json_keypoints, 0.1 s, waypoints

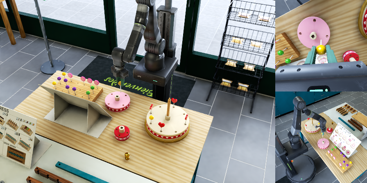R 433 -83 208, 1 -1 -100, 28 96 -1, 27. Base. Camera 1646 633 1346, -68 -33 -65, -43 90 -1
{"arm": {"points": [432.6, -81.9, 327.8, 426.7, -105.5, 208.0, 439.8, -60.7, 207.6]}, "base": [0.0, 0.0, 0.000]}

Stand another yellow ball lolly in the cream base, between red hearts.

{"arm": {"points": [415.3, 18.6, 321.2, 414.4, 9.0, 201.2, 418.0, 28.7, 201.2]}, "base": [0.3, -0.8, 0.000]}
